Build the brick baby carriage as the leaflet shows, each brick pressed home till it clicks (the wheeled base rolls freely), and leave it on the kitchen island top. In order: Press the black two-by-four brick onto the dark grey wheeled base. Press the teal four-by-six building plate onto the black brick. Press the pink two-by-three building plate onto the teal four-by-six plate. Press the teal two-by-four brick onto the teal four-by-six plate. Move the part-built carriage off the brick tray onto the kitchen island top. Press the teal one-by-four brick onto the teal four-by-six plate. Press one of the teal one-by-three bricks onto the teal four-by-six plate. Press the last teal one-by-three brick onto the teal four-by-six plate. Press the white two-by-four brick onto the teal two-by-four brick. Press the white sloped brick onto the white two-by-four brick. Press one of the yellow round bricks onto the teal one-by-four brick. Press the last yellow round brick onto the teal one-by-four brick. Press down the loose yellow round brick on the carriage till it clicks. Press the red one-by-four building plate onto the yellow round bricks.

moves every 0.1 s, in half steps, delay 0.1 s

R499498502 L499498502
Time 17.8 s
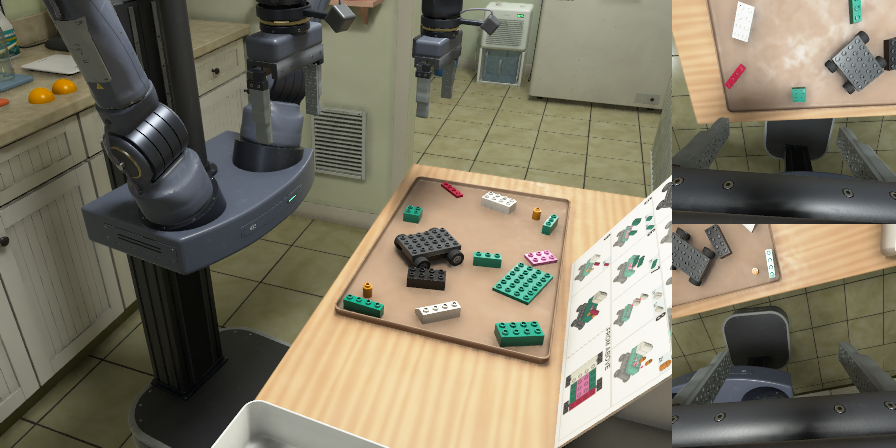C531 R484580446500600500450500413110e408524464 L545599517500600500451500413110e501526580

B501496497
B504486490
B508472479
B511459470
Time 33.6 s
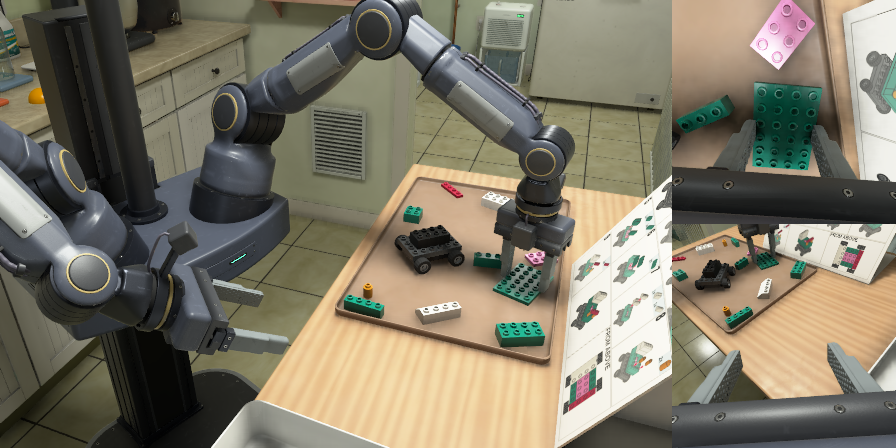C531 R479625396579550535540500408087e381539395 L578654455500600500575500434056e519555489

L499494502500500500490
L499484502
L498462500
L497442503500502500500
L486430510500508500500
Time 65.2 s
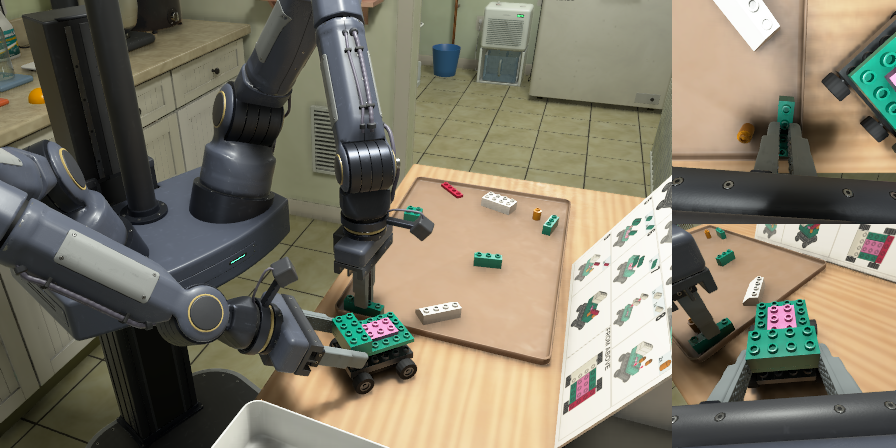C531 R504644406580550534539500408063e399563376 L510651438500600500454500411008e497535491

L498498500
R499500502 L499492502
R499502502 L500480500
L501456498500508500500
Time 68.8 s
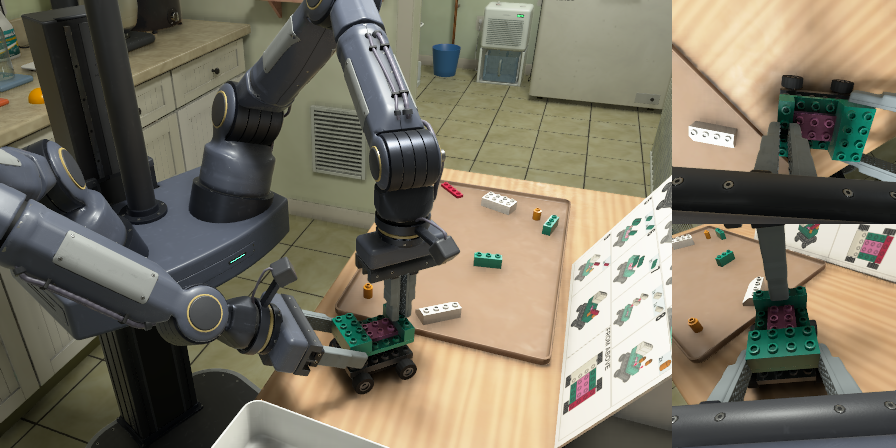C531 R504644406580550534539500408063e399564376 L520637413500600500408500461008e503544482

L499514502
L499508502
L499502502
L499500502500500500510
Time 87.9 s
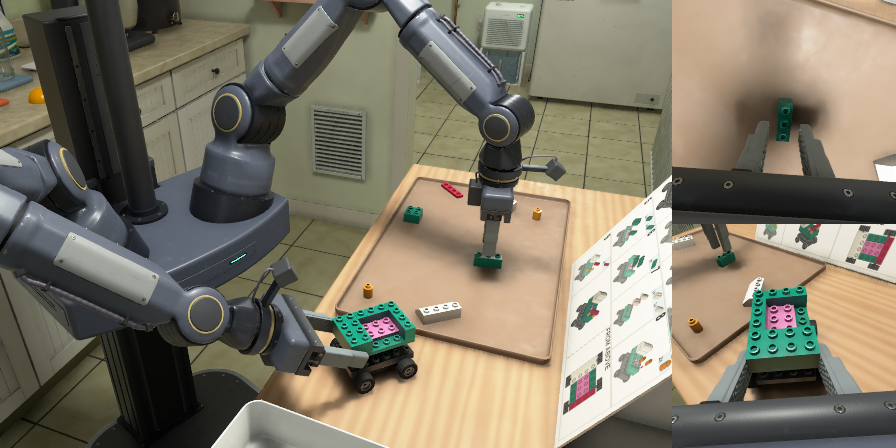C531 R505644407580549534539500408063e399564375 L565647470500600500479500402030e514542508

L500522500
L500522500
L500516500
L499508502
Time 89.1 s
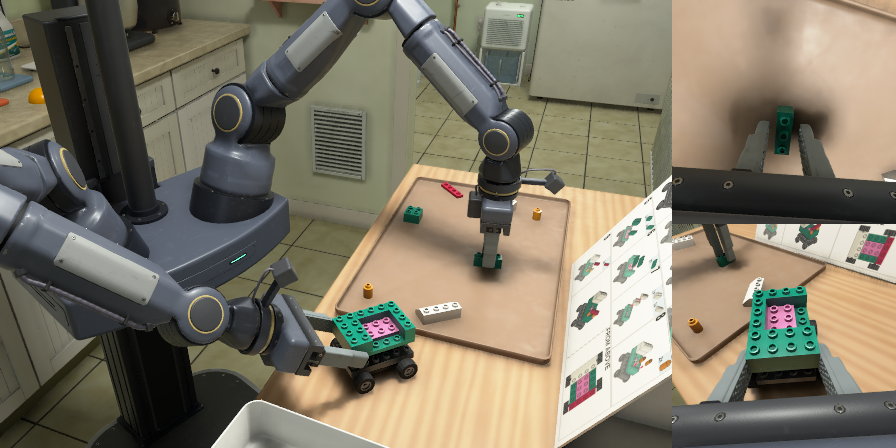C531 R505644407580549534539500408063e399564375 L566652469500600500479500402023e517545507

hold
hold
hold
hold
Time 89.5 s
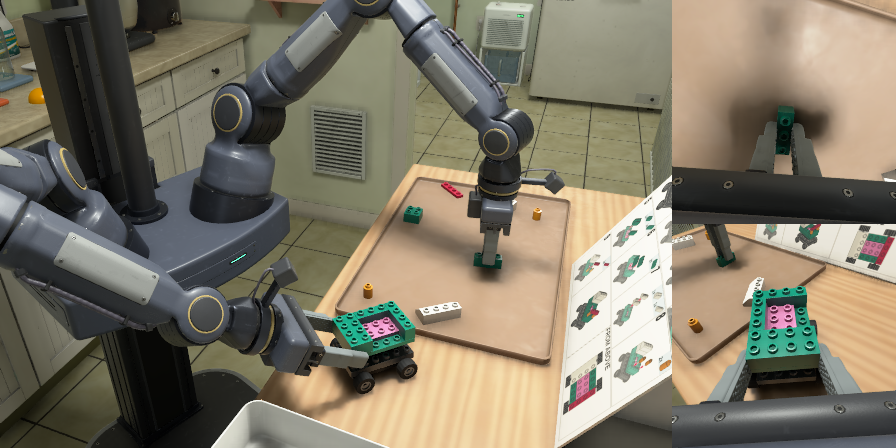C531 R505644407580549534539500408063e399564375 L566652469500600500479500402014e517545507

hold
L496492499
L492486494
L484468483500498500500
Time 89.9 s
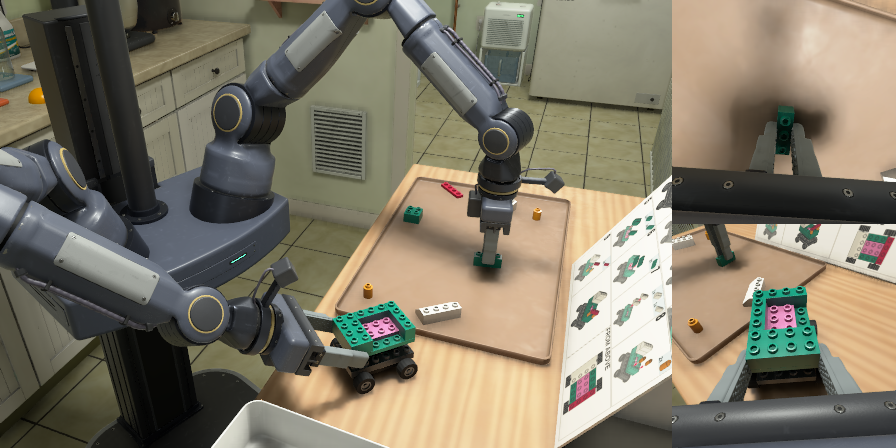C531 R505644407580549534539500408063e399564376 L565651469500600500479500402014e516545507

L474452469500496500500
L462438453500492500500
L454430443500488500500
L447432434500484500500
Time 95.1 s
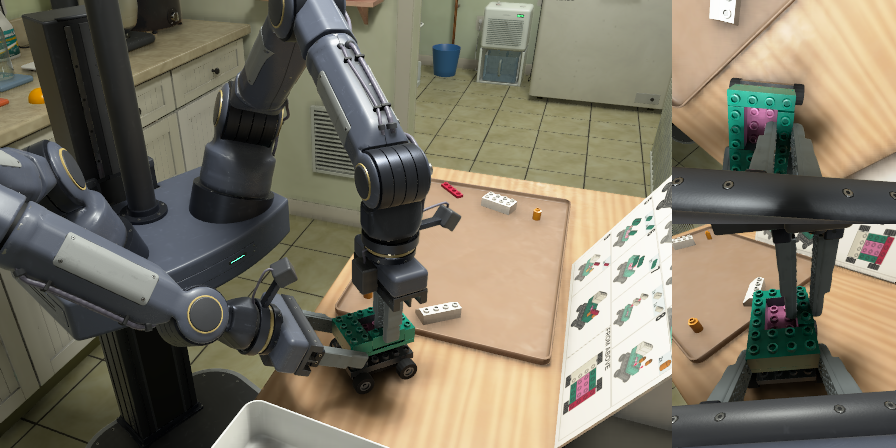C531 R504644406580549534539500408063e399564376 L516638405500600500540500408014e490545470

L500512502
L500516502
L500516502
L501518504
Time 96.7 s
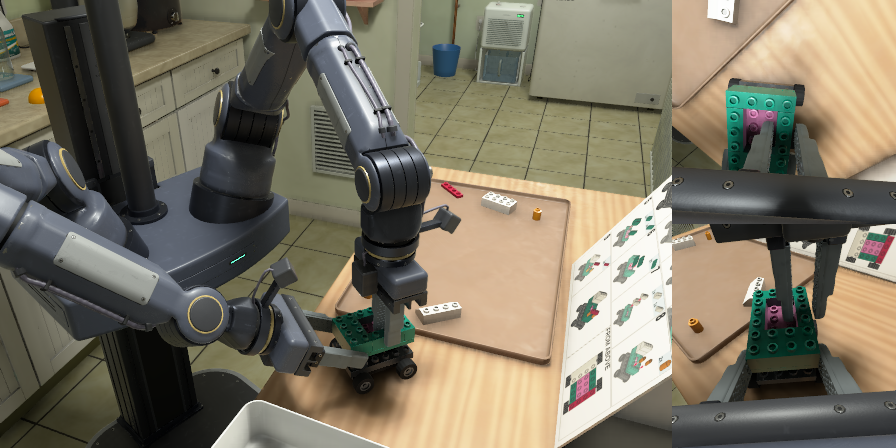C531 R505644406580549534539501408063e399564376 L516639405500600500540500408026e490545470

hold
L500490502
L501478504
L504460509
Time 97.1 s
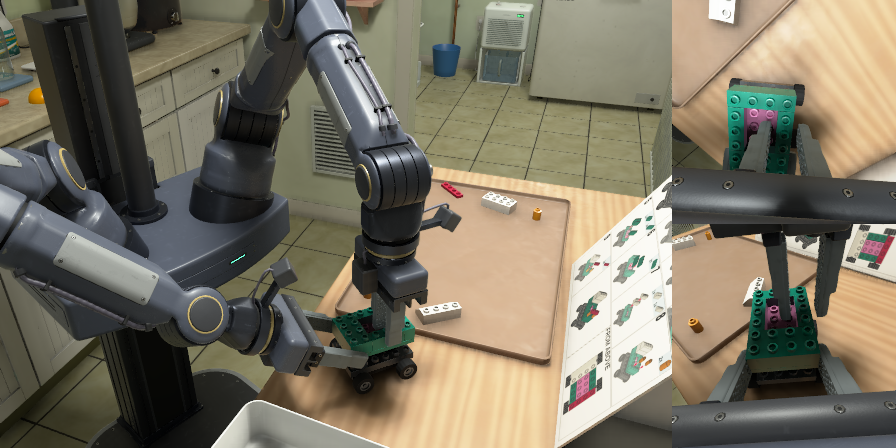C531 R505644406580549534539501408063e399564376 L516638405500600500540500408026e490545470

L509450519500502500503
L519462539500504500500
L533482560500508500500
L546494580500512500500
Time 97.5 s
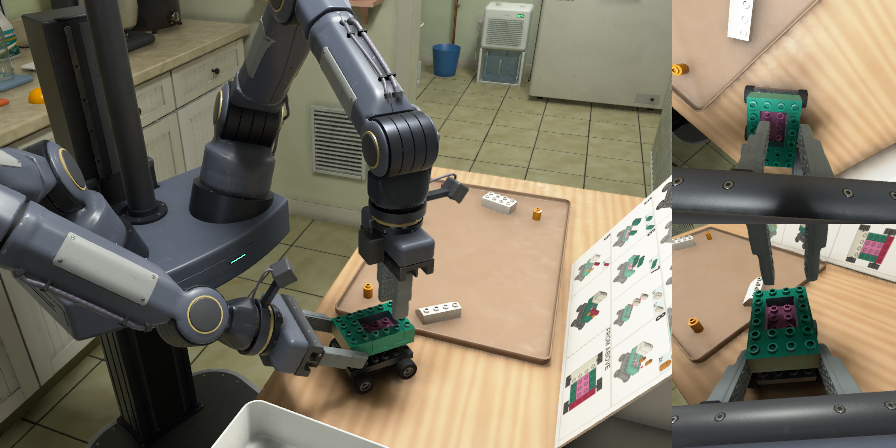C531 R504644406580549534539500408063e399564376 L519630410500600500538500408029e490540476

L552498590500516500500
L553500594500522500500
L554500596500526500500
L551498595500530500500
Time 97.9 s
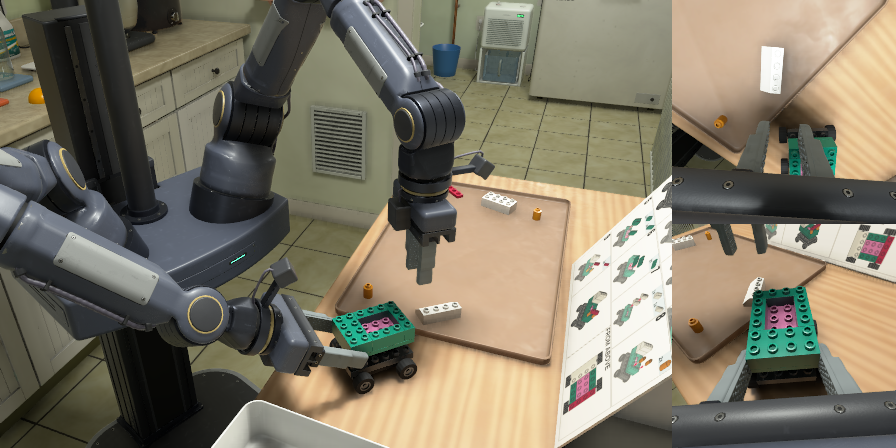C531 R505644406580549534539500408063e399564376 L530630429500600500525500403029e495535488

L554498596500532500500
L552500597502532500500
L551500593502534500500
L553498592500534500500
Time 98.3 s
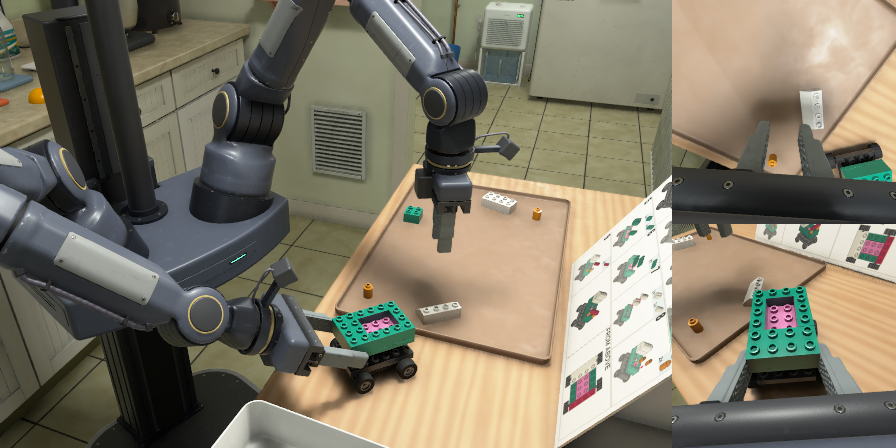C531 R505644407580549534539500408063e399564376 L541630449500600500502500400029e499532502

L556498596500534500500
L554500598500534500500
L554500596500534500500
L551498593500534500500
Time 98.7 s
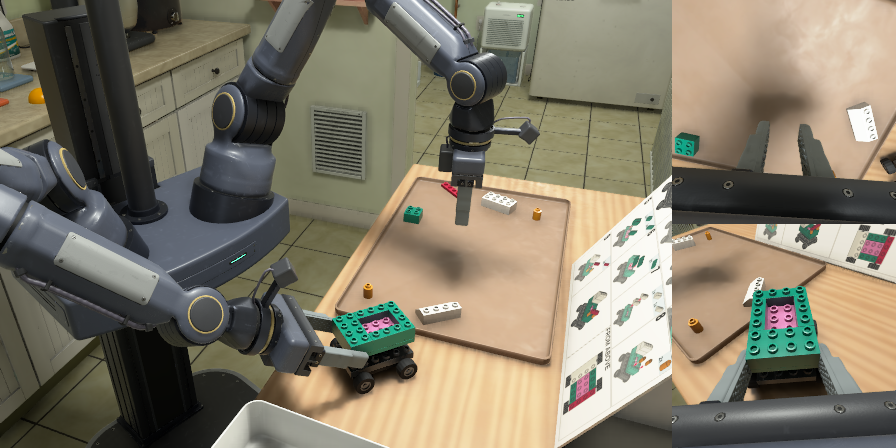C531 R505644407580549534539500408063e399564376 L553630469500600499477499403029e502532513

L551498595502534500500
L553498592502534500500
L553500594500534500500
L553500594500532500500
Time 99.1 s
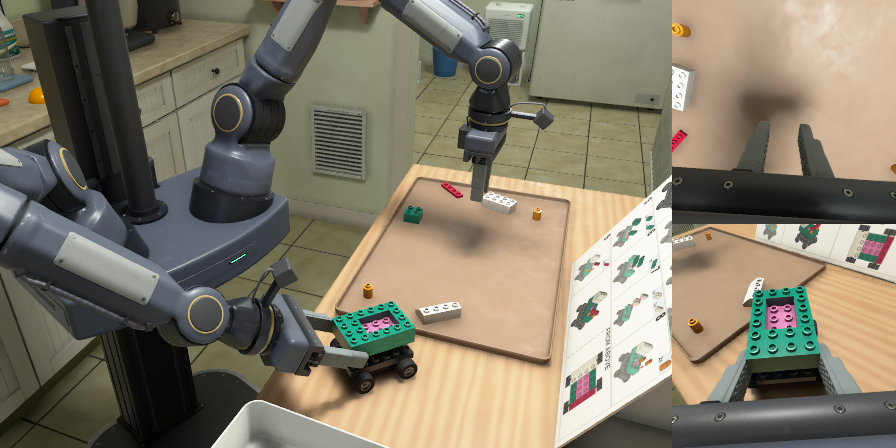C531 R505644407580549534539500408063e399564376 L564630489500600500453500412029e504532522

L551500593500528498500
L551510593500522498500
L551524593502518500500
L546546582502514500500
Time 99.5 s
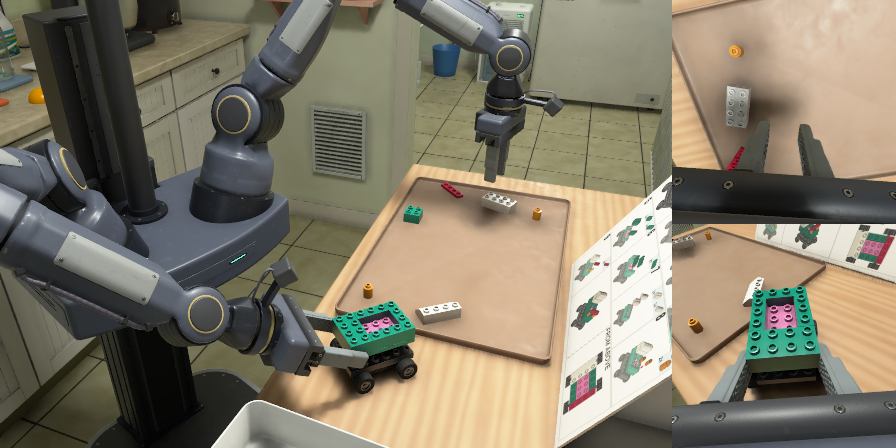C531 R505644407580549534539500408063e399564376 L576631509500600499438499422029e508535528

L536562565500510500500
L523562544
L511550522501502498500
L502530508
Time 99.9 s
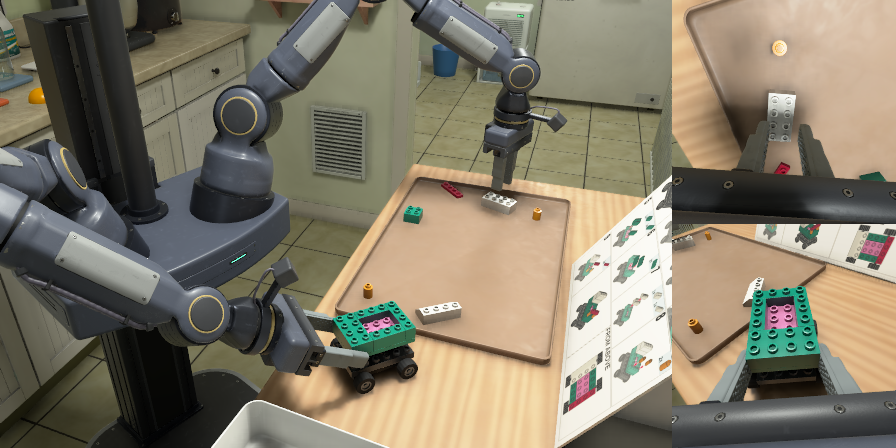C531 R505644407580549534539500408063e399564376 L583644521499600500433499426029e516543530

L497516503
L498504500
hold
hold
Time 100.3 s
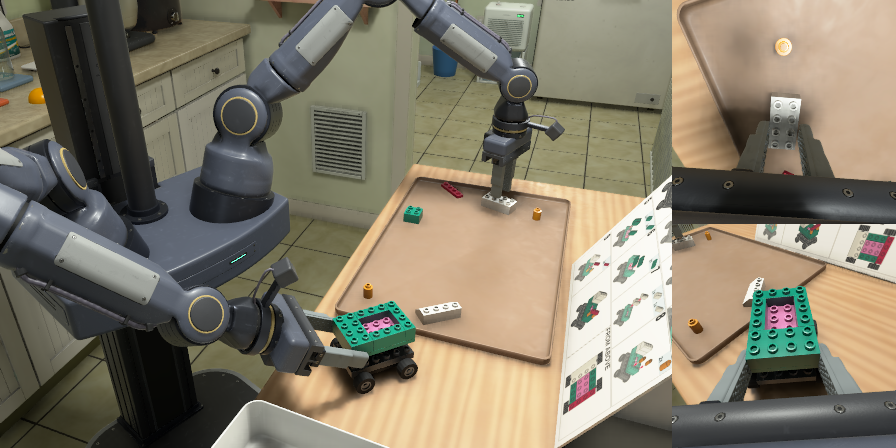C531 R505644407580549534539500408063e399564376 L583647522500600500433500426029e518545530

hold
hold
hold
L498498499
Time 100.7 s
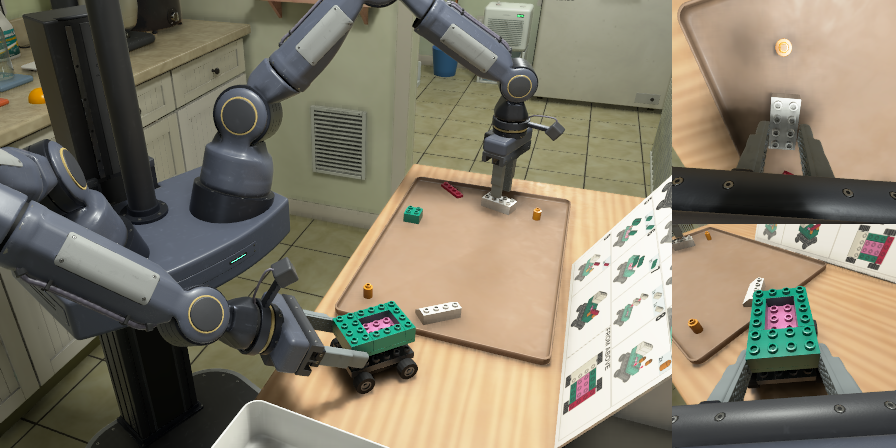C531 R505644407580549534539500408063e399564376 L583647522500600500433500426029e518545530

hold
L496498499
hold
hold
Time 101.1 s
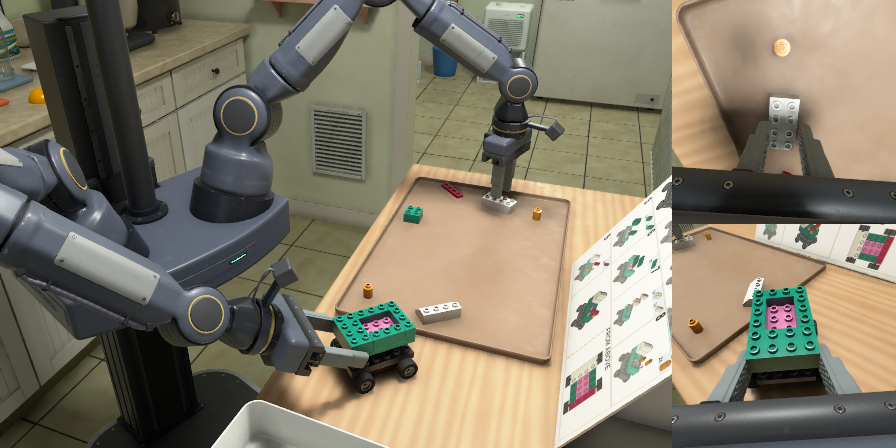C531 R505644407580549534539500408063e399564376 L583647521500600500433500426029e518544530

L499502502
L499508502498500500500
L499514502
L498514500
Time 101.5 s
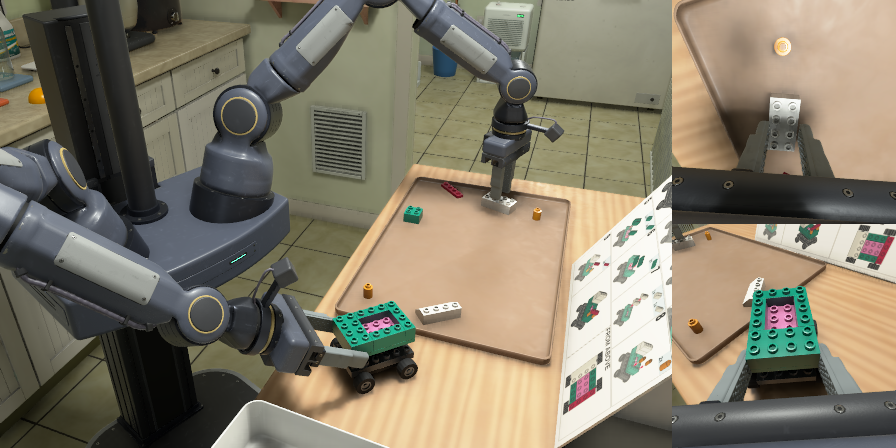C531 R505644407580549534539500408063e399564376 L583648522500600500433500426029e518545530

L498510500
L498506500
hold
hold
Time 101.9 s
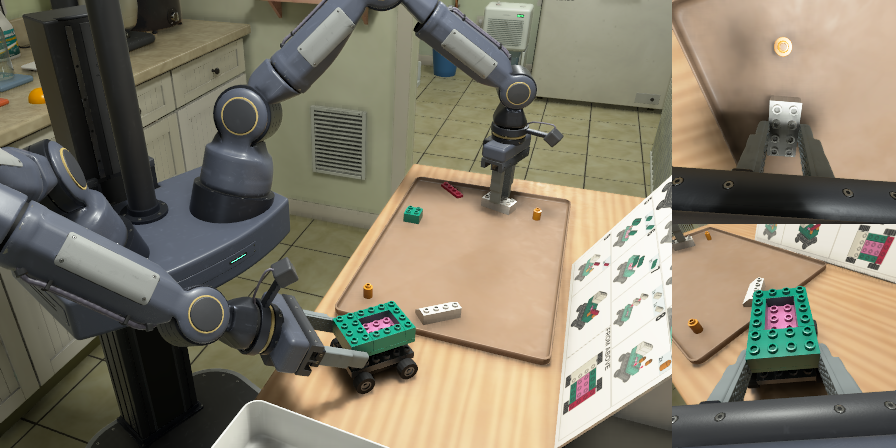C531 R505644407580549534539500408063e399564376 L583651522500600500433500426029e519546530

L498498500500500500471
hold
hold
hold
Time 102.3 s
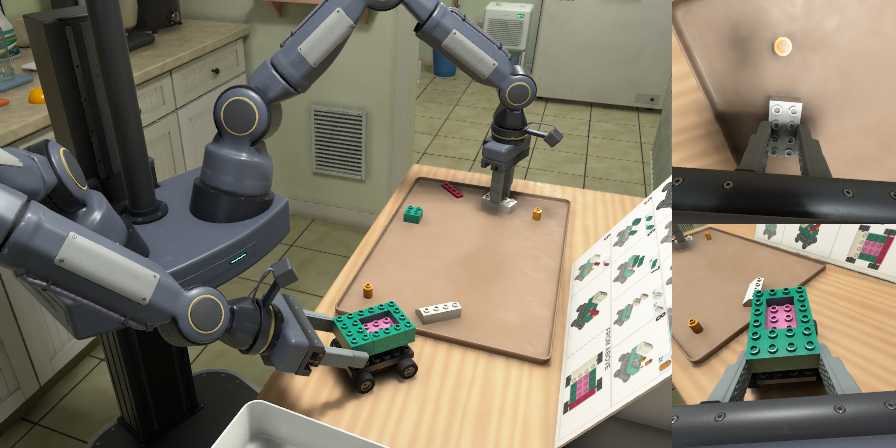C531 R505644407580549534539500408063e399564376 L583651522500600500433499426025e519546530

hold
L496492499
L492484494
L483468481
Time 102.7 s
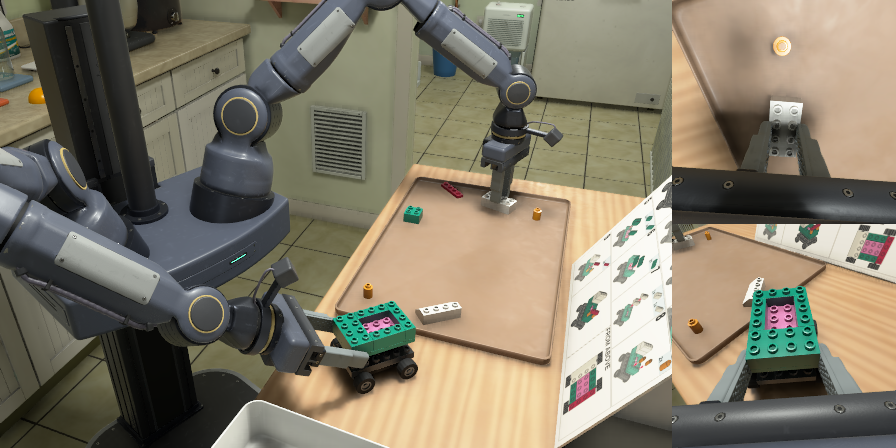C531 R505644407580549534539500408063e399564376 L582650521500600500433500426024e519546530

L476450467
L463434449
L455430439500502500500
L451430432500504500500
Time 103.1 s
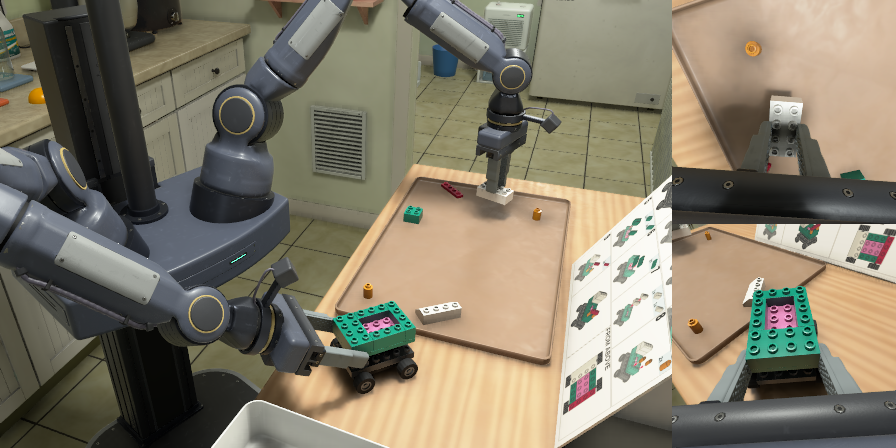C531 R505644407580549534539500408063e399564376 L577639513500600500433500426024e513540529

L450438430500504502500
L447456426500506502500
L447476426500506500500
L448490428500508500500
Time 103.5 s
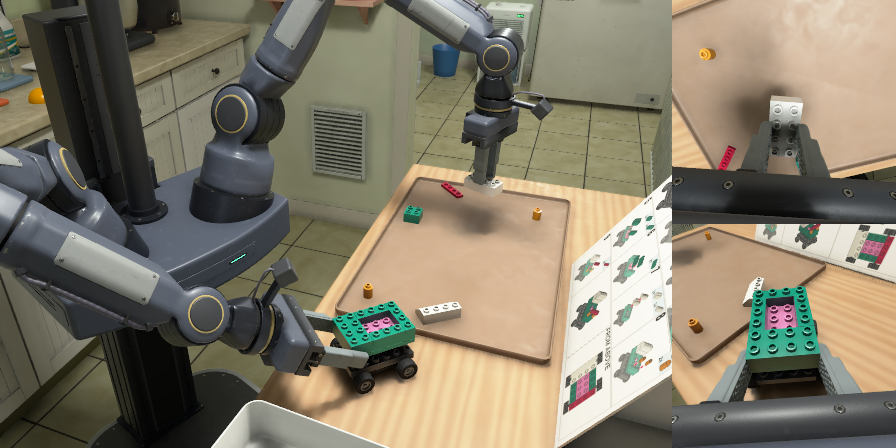C531 R505644407580549534539500408063e399564376 L566628498500600500430500429024e504533527

L450496430500508500500
L448498428500510500500
L448498428498512500500
L447498426498512500500
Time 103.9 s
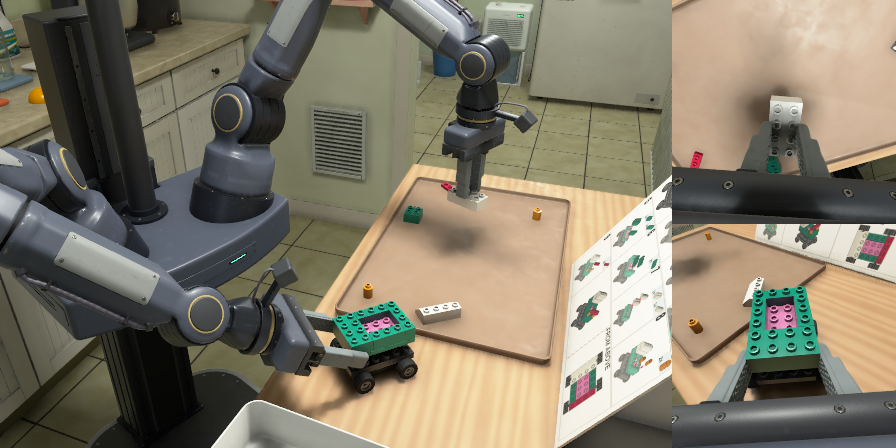C531 R505644407580549534539500408063e399564376 L556627482500600500425500433024e501531524

L450500428500512500500e504502481
L450500428500512500500
L450500430500512500500
L448498428498514500500
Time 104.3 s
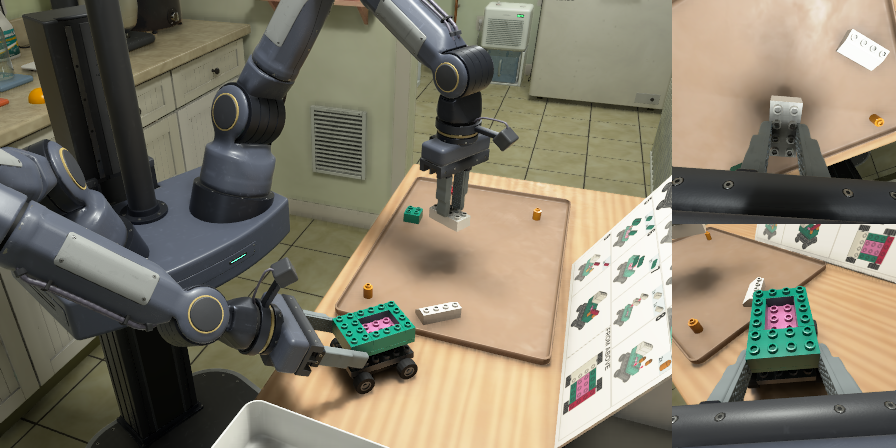C531 R505644407580549534539500408063e399564376 L545627467500600500420500440024e501530520

L448498428498514500500
L448498430500512500500
L448498428500512500500
L450500428500512500500
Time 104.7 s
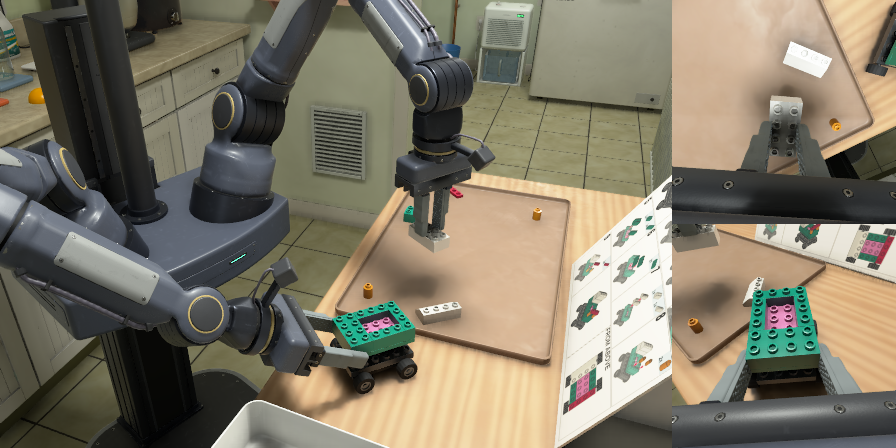C531 R505644407580549534539500408063e399564376 L534627451500600500415500448024e501531513

L450500428498510500500
L448498428498510500500
L448498428500508500500
L450500428500508500500
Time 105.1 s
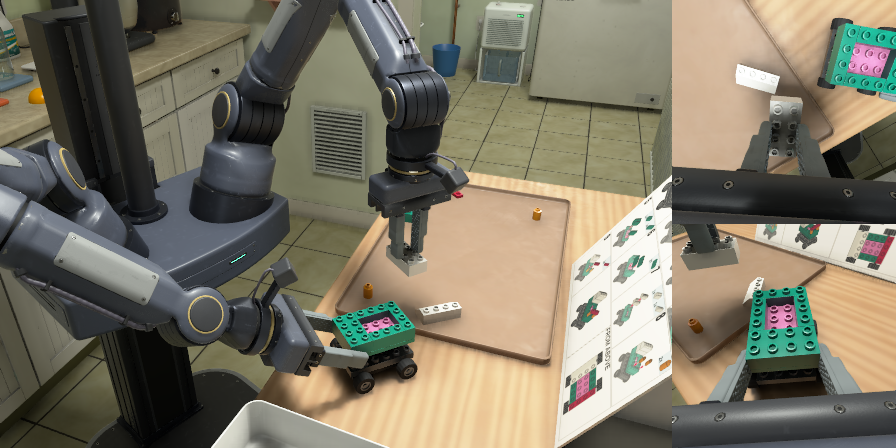C531 R505644406580549534539500408063e399564376 L524627435500600500411500455024e500533503

L450500430500506500500
L450498430498506500500
L451498432
L451498433498504500500
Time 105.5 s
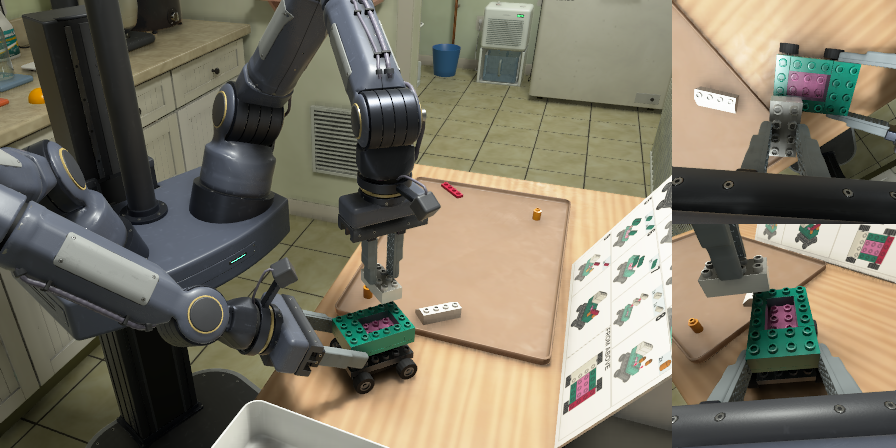C531 R505644406580549534539500408063e399564376 L513627420500600500409500459024e499536492

L455500439
L466500453500502498500
L476500467
L488502484
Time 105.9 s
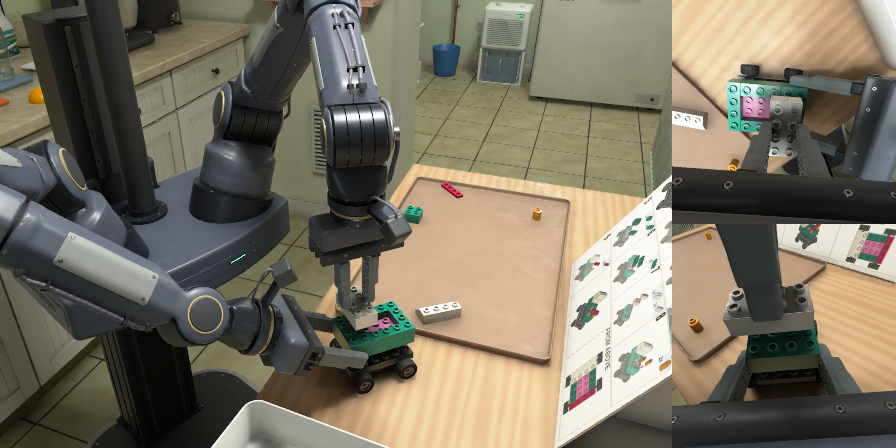C531 R505644406580549534539500408063e399564376 L505627408501600500408500461024e495540481

L495504495
L498508500
L499508502
L500506502
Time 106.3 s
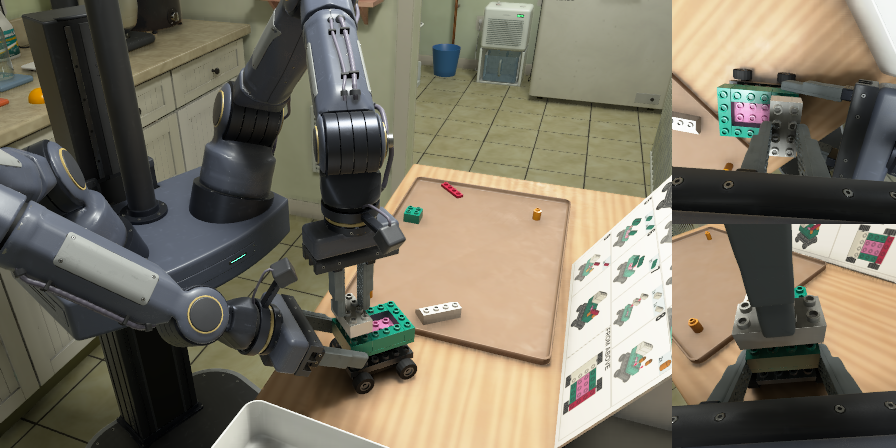C531 R505644406580549534539500408063e399564376 L504629406501600500408500461024e495541479

L500504502
hold
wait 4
L501500504
hold
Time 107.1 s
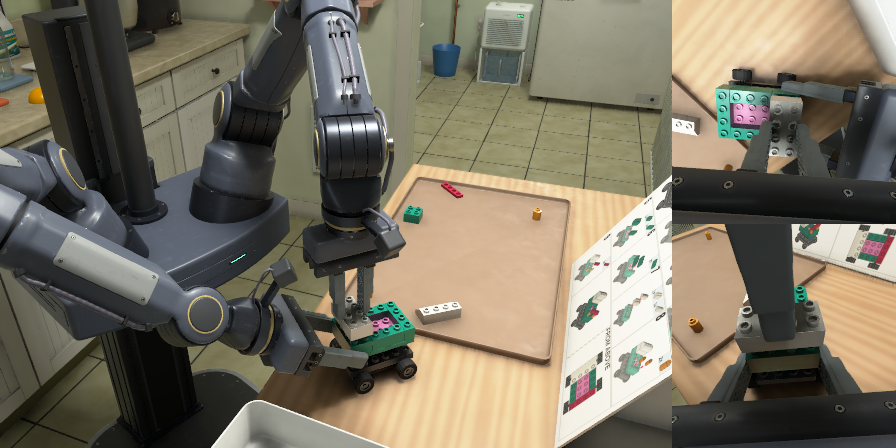C531 R504644406580549534539500408063e399564376 L504630406501600500408500461024e495541479

hold
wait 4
L499502502
L499506502
L500508502
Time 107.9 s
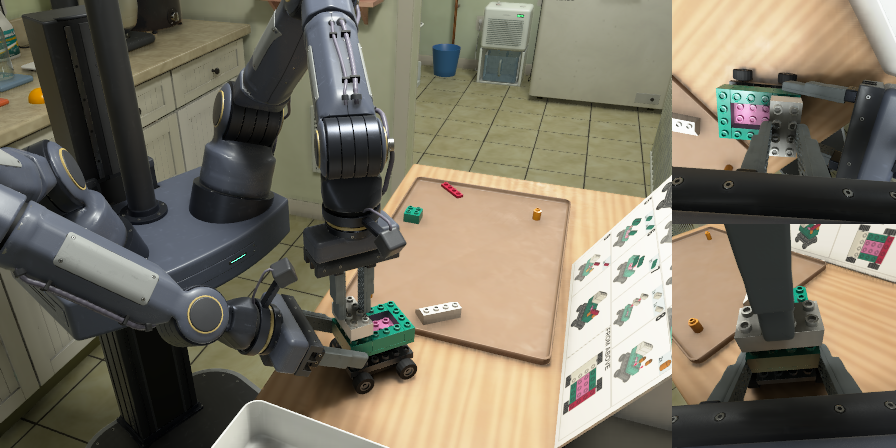C531 R505644406580549534539500408063e399564376 L504630406501600499408500461024e495541479

L500506502
L500502502
L502500501
L500500502
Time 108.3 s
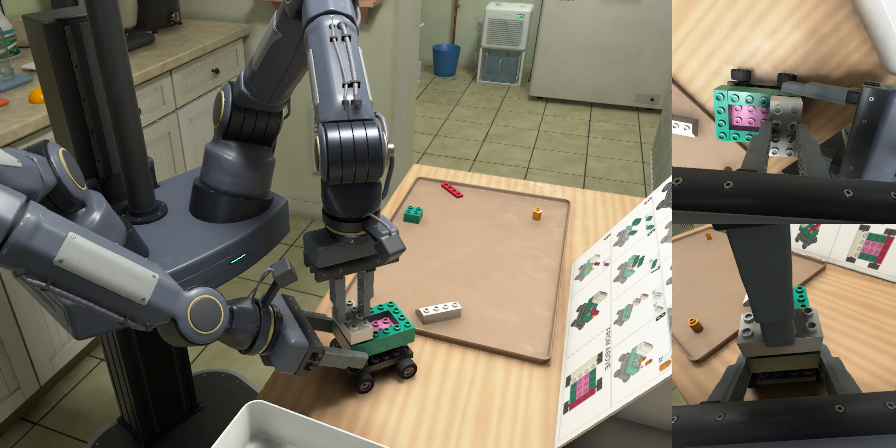C531 R505644406580549534539500408063e399564376 L504631406500600500408500461024e495542478

L499500504
L499500502
L498502500
L498506500
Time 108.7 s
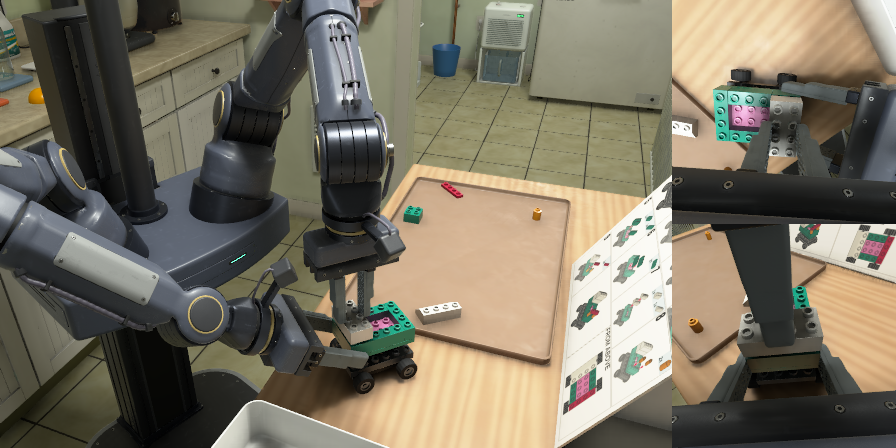C531 R505644406580549534539500408063e399564376 L504631406501600499408500461024e495541478

L500510502
L500512502
L500514502
L500518502
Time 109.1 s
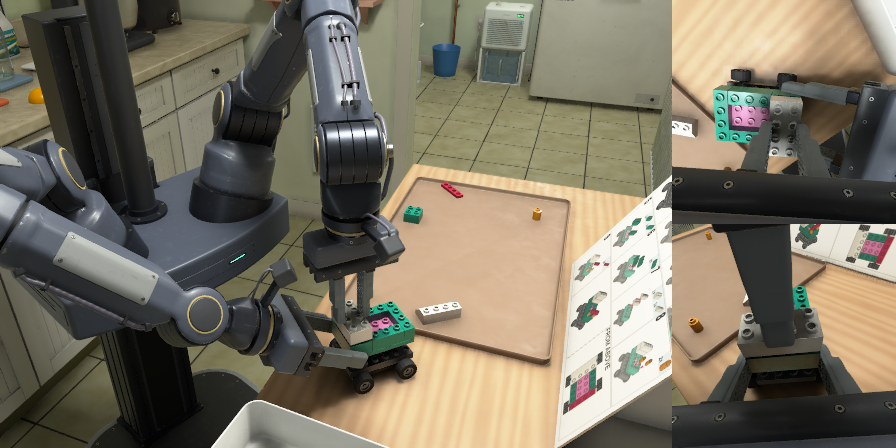C531 R504644406580549534539500408063e399564376 L504632406500600500408500461024e495542478

L500520502
L500522502
L500526502
L500528502
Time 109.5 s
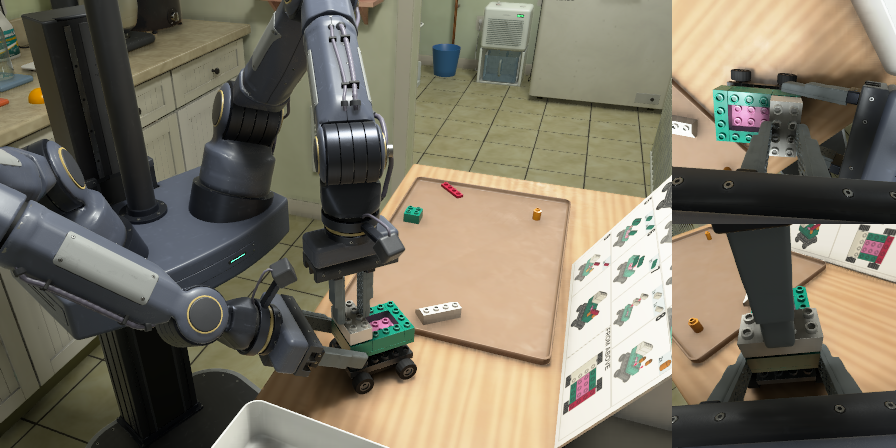C531 R504644406580549534539500408063e399564376 L504632406501600500408500461024e495542478

L500530502
L500534502
L502536501
hold
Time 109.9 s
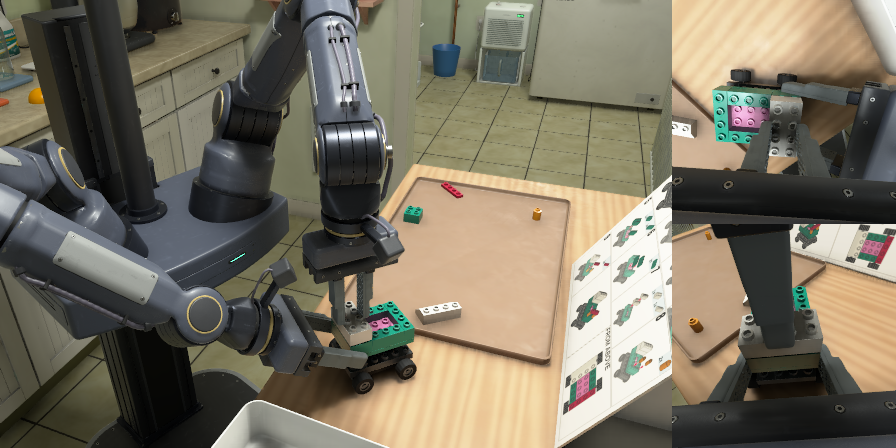C531 R504644406580549534539500408063e399564376 L504632406501600499408500461024e495542477

hold
L500522502
L500514502
L500506502
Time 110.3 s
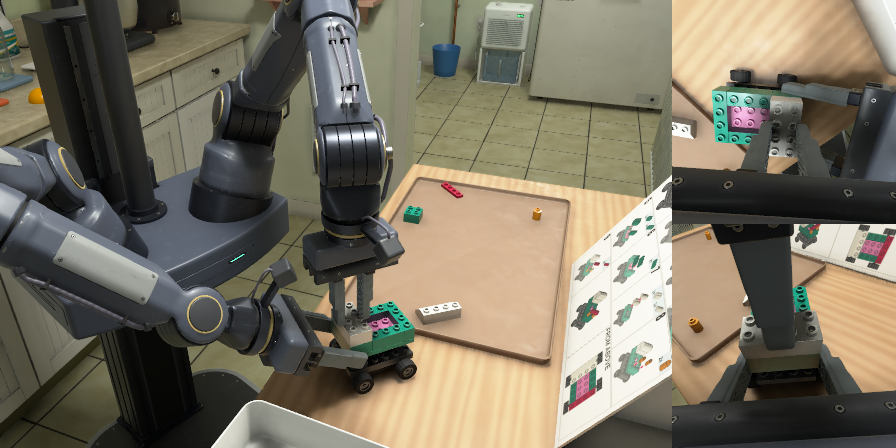C531 R504644406580549534539500408063e399564376 L504632406501600499408500461024e495542478

L500500502500500502510
L500498502500500502507
hold
L499498502500500500500
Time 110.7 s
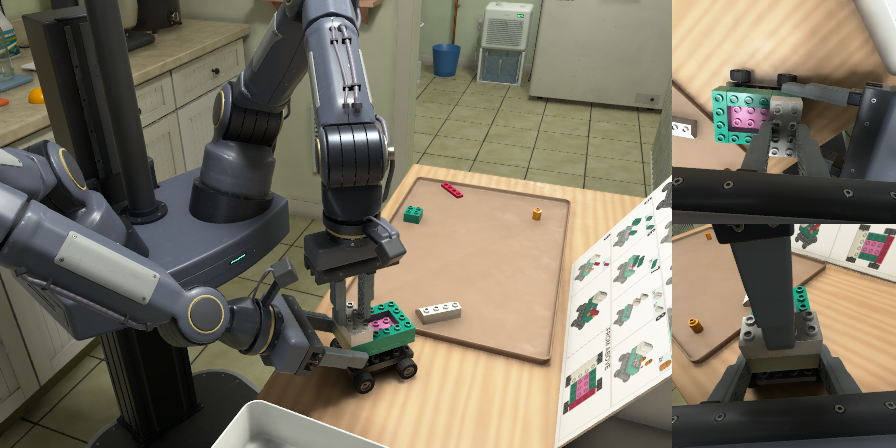C531 R505644406580549534539501408063e399564376 L504632406500600500408500461027e495542478

hold
L501490504
L506480507
L516460517500502500500
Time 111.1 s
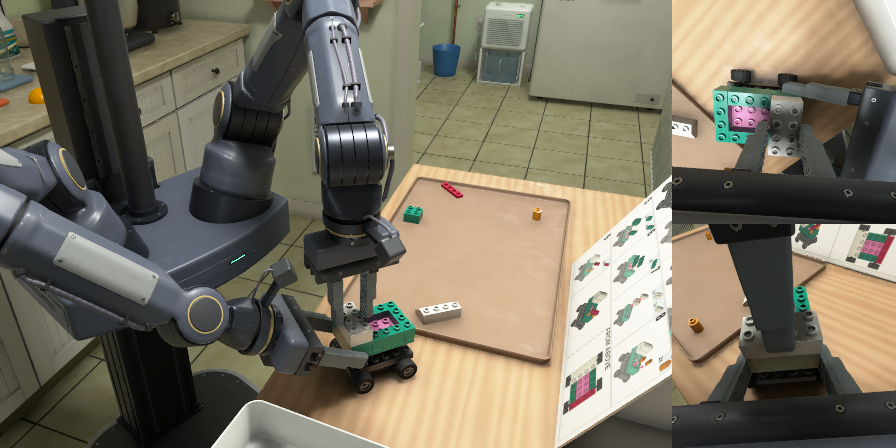C531 R504644406580549534539501408063e399564376 L504632406500600500408500461031e495542478

L529444528500504500530
L545446541500504500500
L557460548500504500500
L562482553500506500500
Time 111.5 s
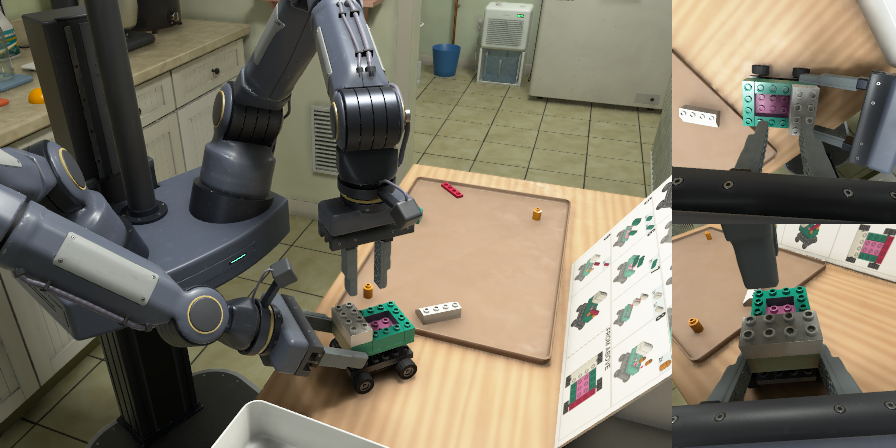C531 R504644406580549534539500408063e399564376 L510622411500600500407500463031e496538485

L565500557500508500500
L565524557502510501500
L565544557502510500500
L564566555500508500500
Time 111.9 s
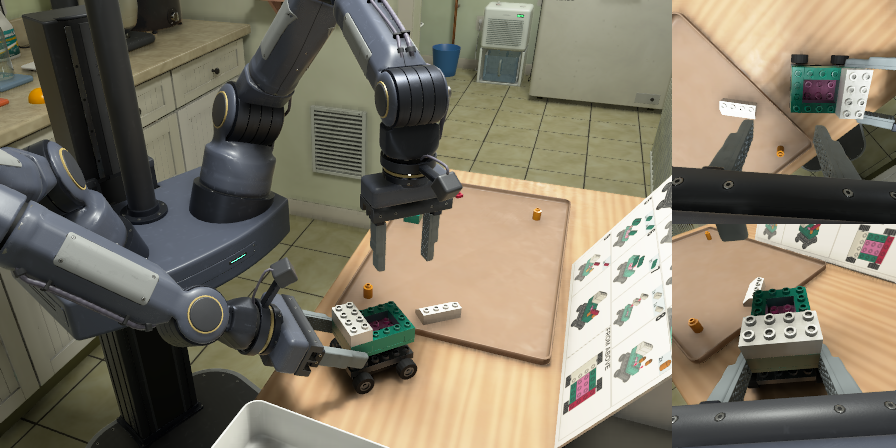C531 R505644406580549534539500408063e399564376 L524621423500600500405500468061e501537493

L557574548500506500500
L545576541
L534572531500502500500
L518556516
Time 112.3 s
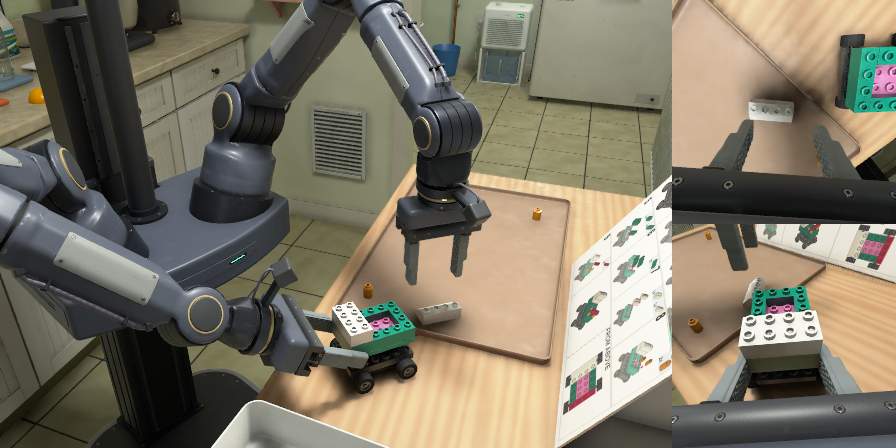C531 R505644406580549534539500408063e399564376 L536637433500600501404500472061e508541496

L508542508
L500524502
L499510502
L499502502
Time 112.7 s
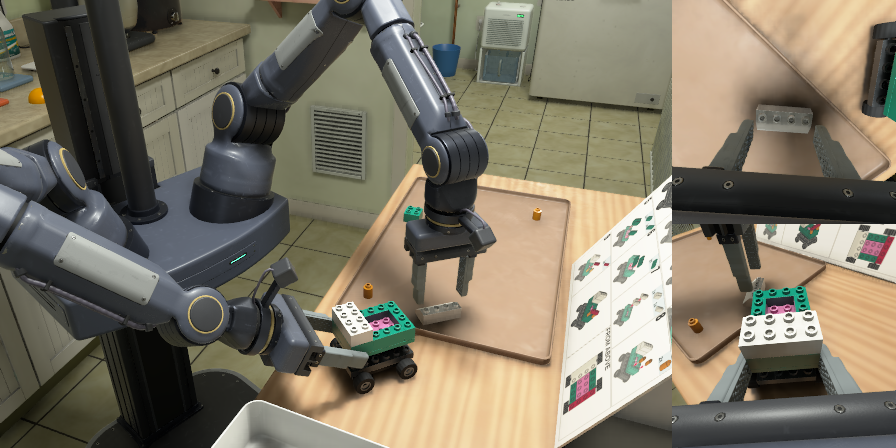C531 R505644406580549534539500408063e399564376 L539646435499600500404499473061e511544494

hold
hold
L500504500500500498500
L501510498
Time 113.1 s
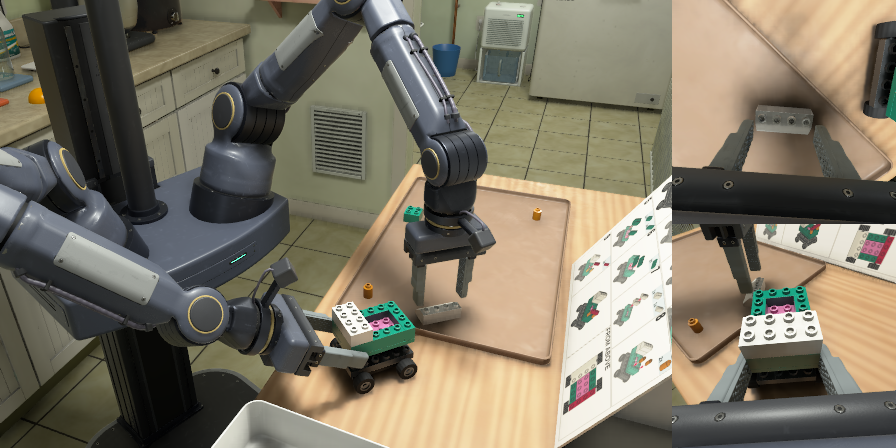C531 R505644406580549534539500408063e399564376 L539647435500600500404500473061e511544494

L501516498
L500516500
L499512502
L499506502
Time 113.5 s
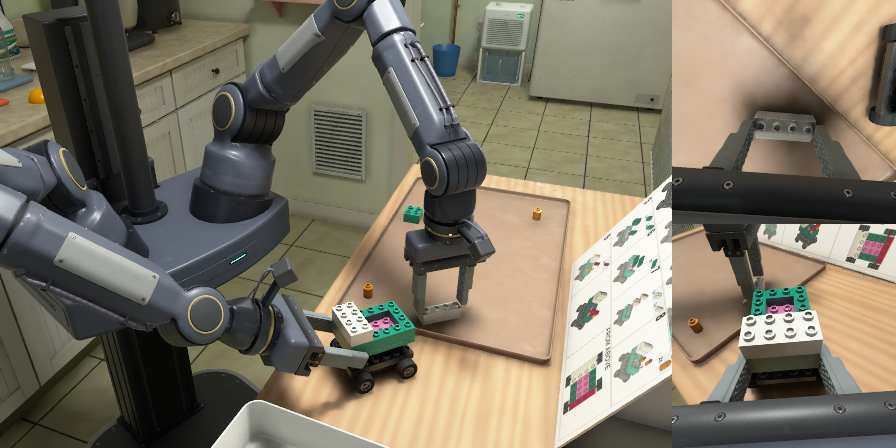C531 R505644406580549534539500408063e399564376 L539650434500600500404500473061e512546493

hold
hold
L499500502500500500460
L499500502500500500460
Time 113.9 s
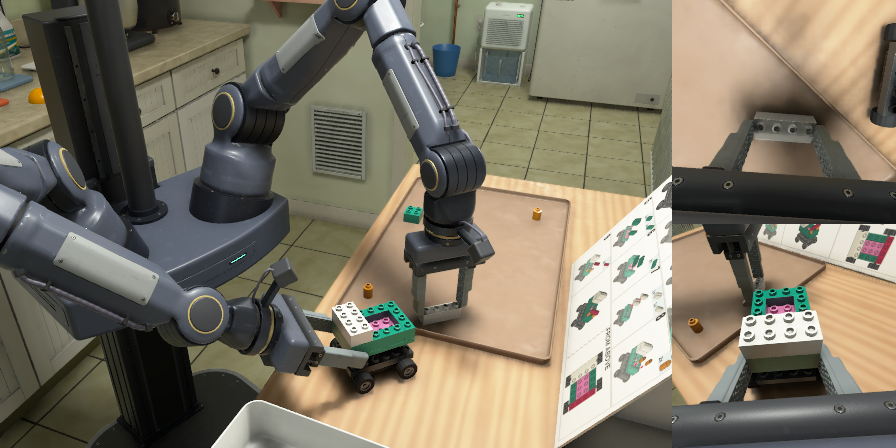C531 R505644406580549534539500408063e399564376 L539651434500600500404500473061e512546492

L500500502500500500460
L500500502500500500460
L499500502500500500490
L498500500500500500490
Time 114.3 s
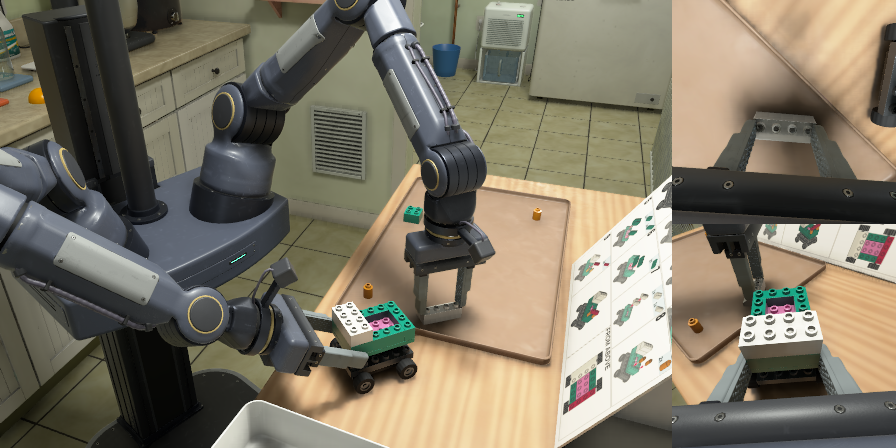C531 R505644406580549534539500408063e399564376 L539651434500600500404500473056e512546493

L498494500500496500490
L498488500500488500500
L498468500500478500500
L495442497500470500500
